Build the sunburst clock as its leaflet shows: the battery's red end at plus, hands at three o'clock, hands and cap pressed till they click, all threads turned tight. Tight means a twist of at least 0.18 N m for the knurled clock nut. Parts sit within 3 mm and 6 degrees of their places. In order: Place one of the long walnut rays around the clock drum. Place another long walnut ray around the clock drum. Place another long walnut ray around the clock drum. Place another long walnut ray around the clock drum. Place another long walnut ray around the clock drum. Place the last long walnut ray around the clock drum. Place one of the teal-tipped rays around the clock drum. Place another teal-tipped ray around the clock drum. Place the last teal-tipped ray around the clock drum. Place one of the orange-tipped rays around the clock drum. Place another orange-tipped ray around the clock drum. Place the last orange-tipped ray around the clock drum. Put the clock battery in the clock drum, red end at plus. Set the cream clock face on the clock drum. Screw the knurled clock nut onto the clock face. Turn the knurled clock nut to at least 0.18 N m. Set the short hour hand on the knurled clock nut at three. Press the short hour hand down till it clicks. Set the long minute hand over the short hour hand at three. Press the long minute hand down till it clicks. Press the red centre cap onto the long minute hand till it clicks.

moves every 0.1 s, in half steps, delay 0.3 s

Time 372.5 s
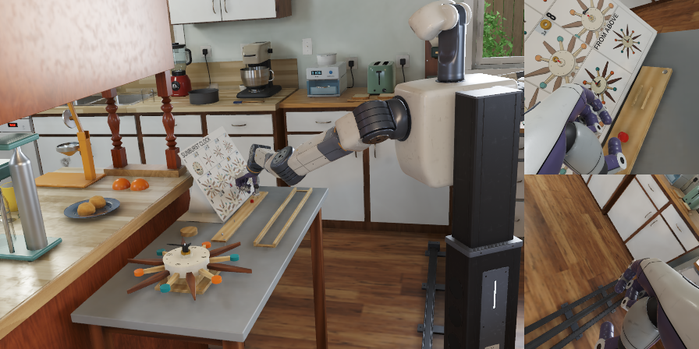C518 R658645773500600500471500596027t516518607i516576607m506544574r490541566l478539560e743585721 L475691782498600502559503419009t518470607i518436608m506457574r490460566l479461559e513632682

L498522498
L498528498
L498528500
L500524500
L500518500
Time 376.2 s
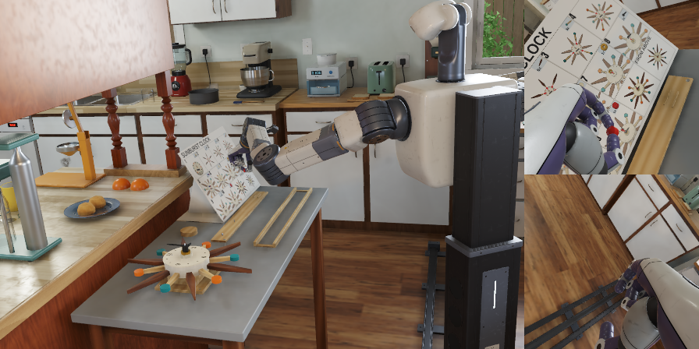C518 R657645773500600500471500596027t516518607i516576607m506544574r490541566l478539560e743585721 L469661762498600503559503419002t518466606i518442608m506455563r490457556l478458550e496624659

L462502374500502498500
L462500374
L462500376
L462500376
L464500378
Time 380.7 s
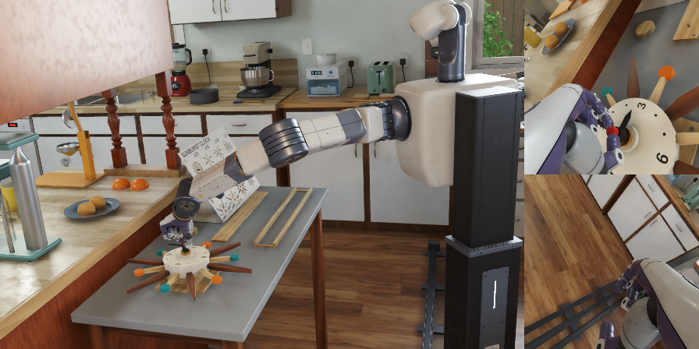C518 R658645773500600500471500596027t516518607i516576607m506544574r490541566l478539560e743585721 L431672632498600504558505419002t518466606i518442608m506455563r490457556l478458550e508586577

L500512500
L500514500
L500518500
L500520500
L500522500t502489495
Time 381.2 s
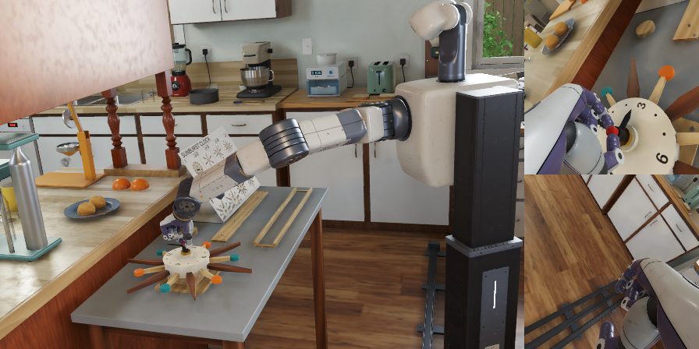C518 R658645773500600500471500596027t516518607i516576607m506544574r490541566l478539560e743585721 L431672632498600504558505419002t518466606i519442607m506455563r490457556l478458550e508587577

hold
Lt501488495
L500516500
L500512500
L498506500e496494504
L500504500e498494502
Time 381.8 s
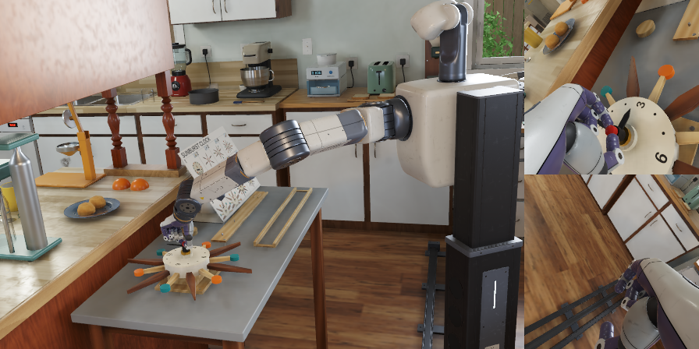C518 R658645773499600500471500596027t516518607i516576607m506544574r490541566l478539560e743585721 L431673632497600504558505419002t517466605i519442607m506455563r490457556l478458550e508587577

L500502500e498494502
hold
hold
Lt501491495i502509495
Lt500497499i500503499
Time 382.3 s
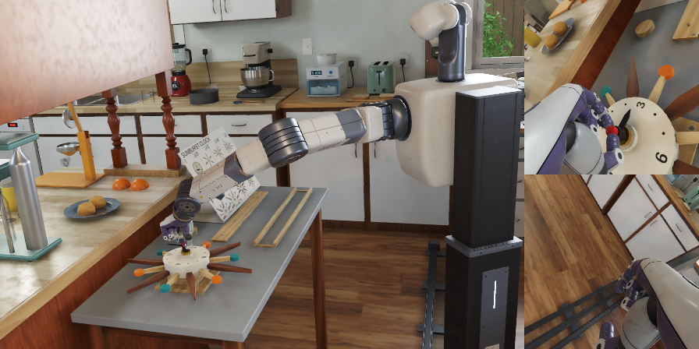C518 R658645773500600500471500596027t516518607i516576607m506544574r490541566l478539560e743585721 L431672632498600504558504419002t517466606i519442607m506455563r490457556l478458550e507586577

Lt500501500i500499500
Lt500504501i499497500
Lt500505501i500496500
hold
Lt500503500i500498500
L500502500t500501500i500498500m500500501r500500501l500500501
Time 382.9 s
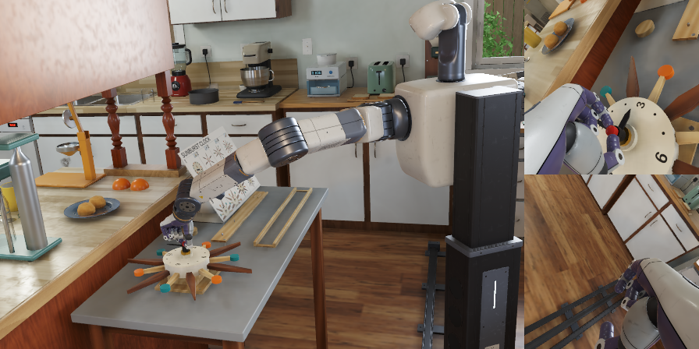C518 R658645773500600500471500596027t516518607i516576607m506544574r490541566l478539560e743585721 L431673632498600504558504419006t518468606i518439607m506455563r490457556l478458550e507586577

L500498500i499498500
L500484502
L500466500m500501503r500501502l500500501
L500438500m500501505r500502503l501503503
L500414498m500500506r500503504l500501503
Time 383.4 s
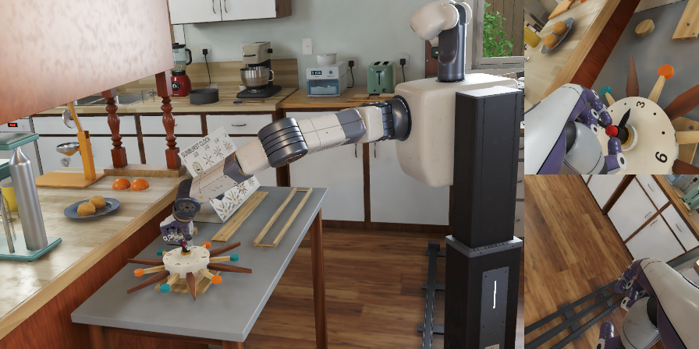C518 R657645773500600500471500596027t516518607i516576607m506544574r490541566l478539560e743585721 L431671632498600504558504418010t518471606i518436607m506455564r490457557l478458551e508585577

L500402500m500500506r500503504l501502505
L500406500m500501505r500502504l501501504
L500428500m500501504r500500502l501501504
L500452500m500500502r500500502
L498476500m500500501r500500502l500500502e506486500
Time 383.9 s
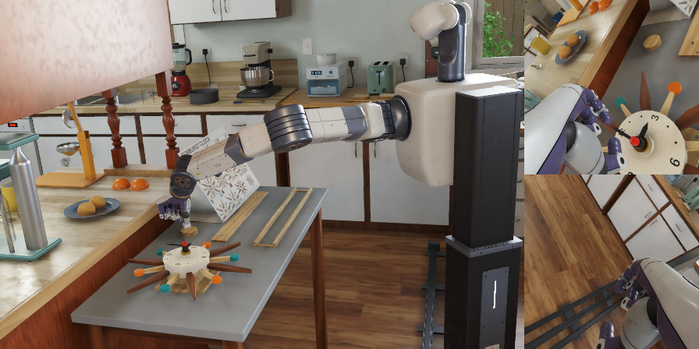C518 R658645773500600500471500596027t516518607i516576607m506544574r490541566l478539560e743585721 L431651632498600504558504419010t518471606i518436607m506456572r490461562l479461557e512575574

Lm500500501r500500502e500494502
L500500500
Lr500499501
hold
L502502504
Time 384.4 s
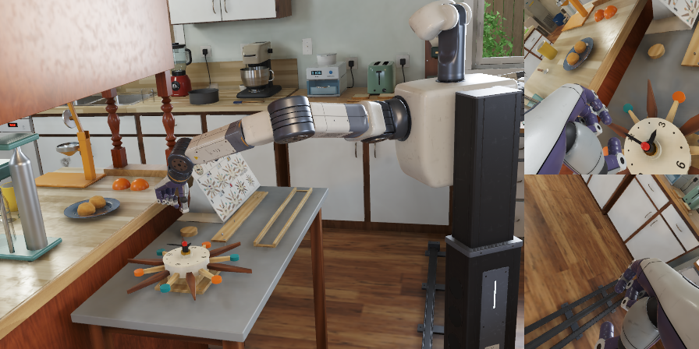C518 R657645773500600500471500596027t516518607i516576607m506544574r490541566l478539560e743585721 L431645632498600504558504419009t518471606i518436607m506457574r490461565l479461559e513572574

L511506521500504496500
L529514556500512492500
L554522597499520486500e473510524
L580530629497528480500e462522534
L609532652493536476500e453526547
L634532662488540475500e447530557
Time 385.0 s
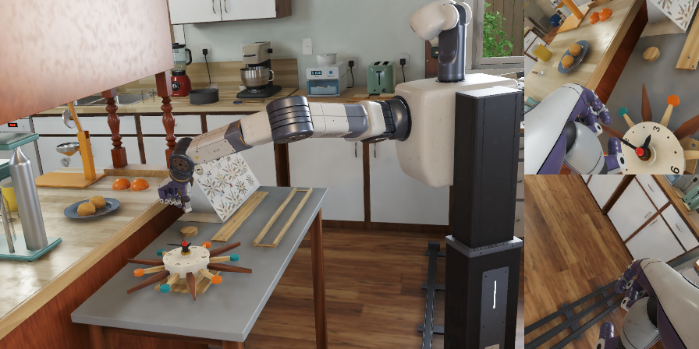C518 R658645773500600500471500596027t516518607i516576607m506544574r490541566l478539560e743585721 L437647642503600504552501414009t518471606i518436607m506457574r490460566l479461560e510572577

L658530661485540477500e442536572
L665526648481538483500e445542578
L664522632479534489500e447544585
L645514613480524499500e453544589
L626510600482514507500
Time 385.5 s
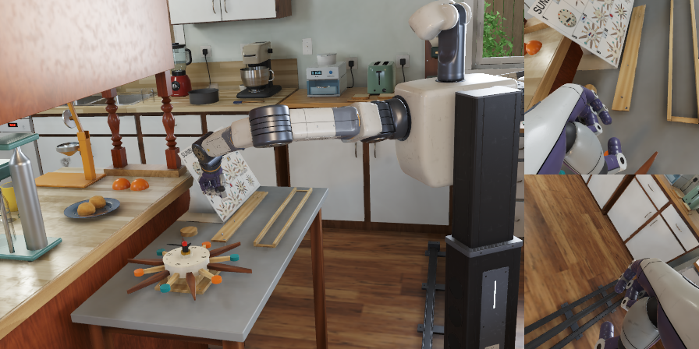C518 R657645773500600500471500596027t516518607i516576607m506544574r490541566l478539560e743585721 L468654678521597490523485404009t518471606i518436607m506457574r490460566l479461560e497581592

L608504594489504515500
L596496590497496518500
L586486589505492520500
L579476585513488519500
L575470580519486517500
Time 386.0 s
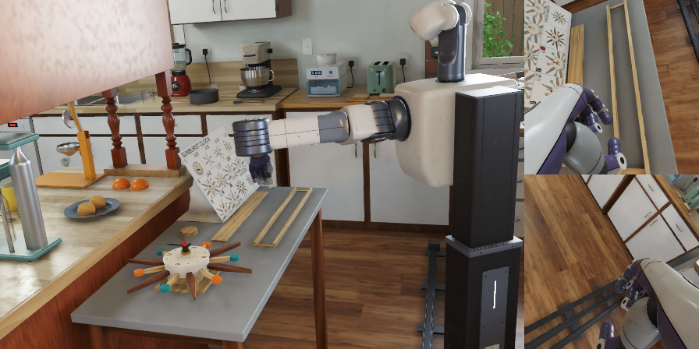C518 R657645773500600500471500596027t516518607i516576607m506544574r490541566l478539560e743585721 L504657708513595473511472405009t518471606i518436607m506457574r490460566l479461560e487592616

L571466572523486515500
L562464562525488511500
L553464551522490507500
L540472538518492503500
L528480524514494501500
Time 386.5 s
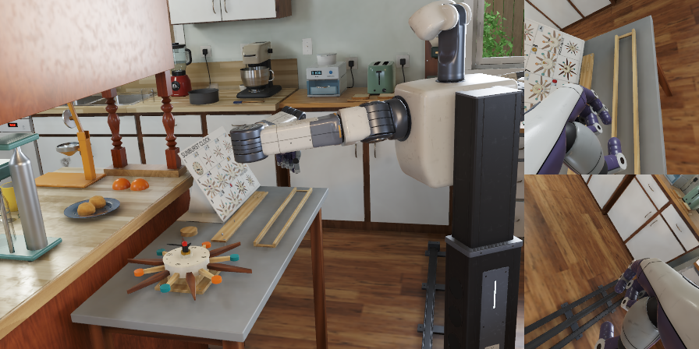C518 R658645773500600500471500596027t516518607i516576607m506544574r490541566l478539560e743585721 L522649728501599490524490403009t518471606i518436607m506457574r490460566l479461560e485600637

L515490513508496500500
hold
hold
hold
hold
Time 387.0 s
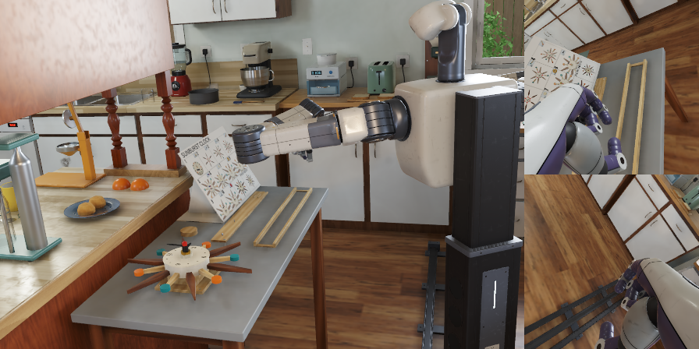C518 R658645773500600500471500596027t516518607i516576607m506544574r490541566l478539560e743585721 L528645735500600500529500404009t518471606i518436607m506457574r490460566l479461560e486602643

hold
hold
hold
hold
hold
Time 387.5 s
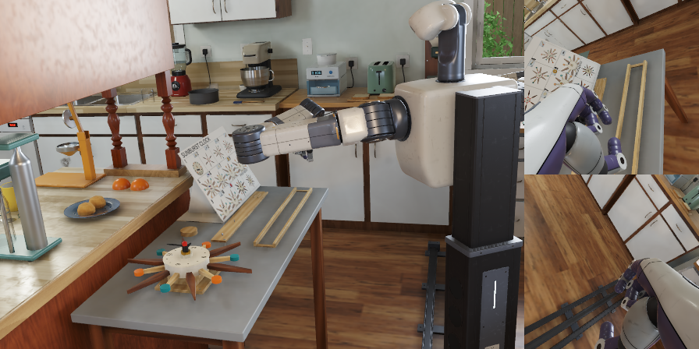C518 R658645773500600500471500596027t516518607i516576607m506544574r490541566l478539560e743585721 L528645734500600500529500404009t518471606i518436607m506457574r490460566l479461560e486602643

hold
hold
hold
hold
hold
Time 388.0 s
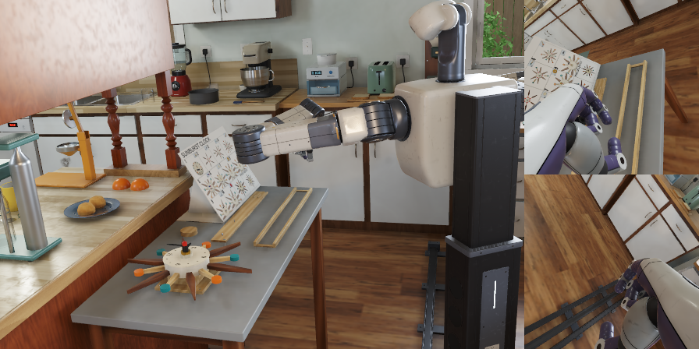C518 R658645773500600500471500596027t516518607i516576607m506544574r490541566l478539560e743585721 L528645734500600500529500404009t518471606i518436607m506457574r490460566l479461560e486602643

done
